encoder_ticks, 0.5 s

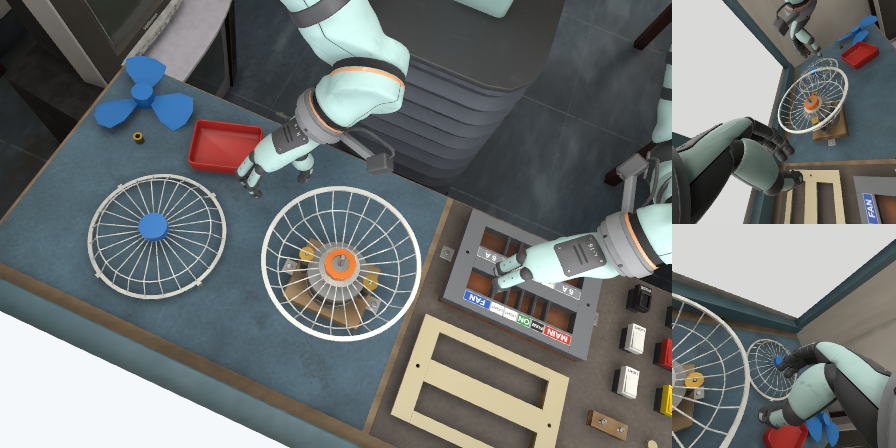R joints 114 34 -122 108 103 -86 173, 466 -134 202, 0 0 -100, 63 -78 0, 49, tips 12 8 105, 20 70 105, 5 71 105. L joints 34 30 -5 111 96 -119 25, 475 184 244, 0 0 -100, -61 79 -1, 21, tips 12 -23 104, 20 -56 106, 5 -56 105. Torso joints 297. Base. Camera 714 -15 756, -38 -5 -93, -38 92 11
3349,2440,661,3275,3222,1065,4013,49,12,8,105,20,70,105,5,71,105,2439,2386,1996,3306,3145,690,2327,21,12,-23,104,20,-56,106,5,-56,105,297,0,0,2048

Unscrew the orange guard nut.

3305,2189,702,2909,3423,992,3979,50,12,8,105,20,70,105,5,70,105,2439,2386,1996,3307,3146,690,2328,22,12,-22,104,20,-56,106,5,-57,105,297,0,0,2048
